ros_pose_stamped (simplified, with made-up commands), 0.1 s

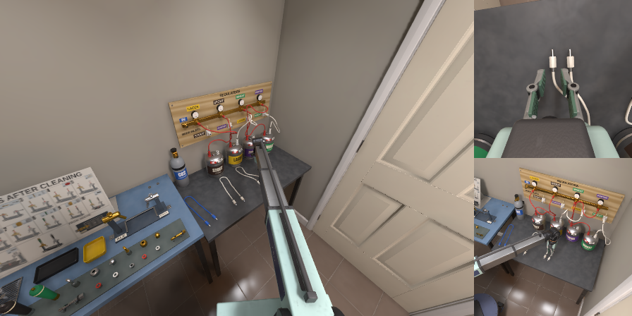R 867 -72 73, -30 -17 -94, -49 87 0, 28. Head -4 38. Camera 41 165 865, 78 -5 -62, -6 -100 0
pose: {position: {x: 0.8668, y: -0.0718, z: 0.0727}, orientation: {x: 0.249, y: -0.952, z: 0.044, w: 0.169}}
gripper: {position: 0.0277}
head: {pan: -0.063, tilt: 0.667}

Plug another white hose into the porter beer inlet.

pose: {position: {x: 0.8648, y: -0.0726, z: 0.0657}, orientation: {x: 0.249, y: -0.953, z: 0.046, w: 0.165}}
head: {pan: -0.066, tilt: 0.668}
